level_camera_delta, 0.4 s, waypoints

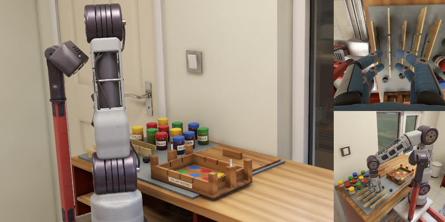R -228 496 1874, 0 100 0, 75 0 67, 27, tips 18 -22 147, 18 21 147, -18 21 147, -18 -21 147. Base. Camera 601, -1 22 98, 100 5 0

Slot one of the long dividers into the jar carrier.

R498536499500500500501i500501500m500501500r500499500 B500500500
